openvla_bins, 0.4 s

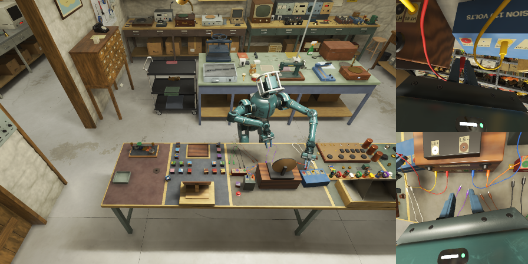R 645 130 1905, 25 91 33, -96 28 -5, 31. L 968 315 1874, -27 96 -13, 94 23 -25, 11. Base. Camera 2500, -2 -71 -71

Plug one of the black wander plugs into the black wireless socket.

128 128 127 129 128 127 73 127 133 129 128 128 128 0 128 128 128
